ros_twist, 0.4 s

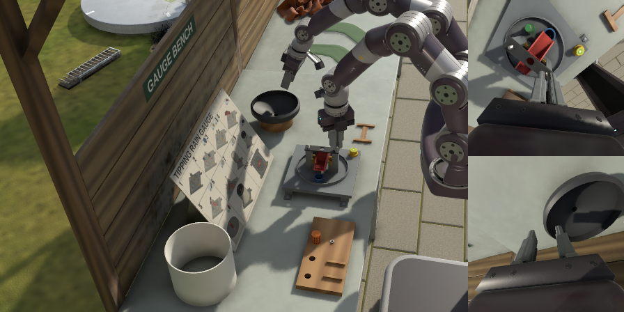R 616 -262 125, 33 -5 -94, 15 99 0, 39. L 394 65 136, 0 1 -100, -86 -52 0, 9. Base. Camera 173 1443 1274, 29 -71 -64, -95 -29 -11

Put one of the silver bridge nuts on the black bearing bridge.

right_twist: {linear: {x: 0.000, y: 0.000, z: 0.000}, angular: {x: 0.00, y: 0.00, z: 0.00}}
right_gripper: {position: 0.039}
left_twist: {linear: {x: 0.000, y: 0.000, z: -0.025}, angular: {x: -0.02, y: 0.01, z: 0.00}}
left_gripper: {position: 0.000}
cmd_vel: {linear: {x: 0.000, y: 0.000}, angular: {z: 0.000}}
